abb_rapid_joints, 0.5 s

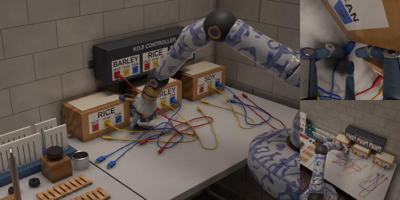R joints -29 55 -17 86 1 10 85, 702 155 828, 54 -3 -84, 38 -89 27, 24, tips 0 -20 133, 17 10 132, -18 10 132. Torso joints 534. Base. Camera -500 1107 1548, 70 -60 -38, -65 -76 -1
MoveAbsJ [-29.2,55.4,-17.1,85.7,0.9,9.9,85.1], vmax, fine, tool0;
g_MoveTo 24.3;
Set_thumb [0.0,-20.0,132.6];
Set_index [17.5,9.9,132.4];
Set_middle [-17.6,10.2,132.4];
Set_torso [533.7];
Set_base [0.0,0.0,0.0];

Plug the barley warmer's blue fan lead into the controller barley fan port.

MoveAbsJ [-25.3,56.6,-13.2,84.0,-0.7,9.3,81.2], vmax, fine, tool0;
Set_thumb [0.0,-20.1,132.6];
Set_index [17.6,9.6,132.4];
Set_middle [-17.8,10.2,132.4];
Set_base [0.1,0.0,0.0];
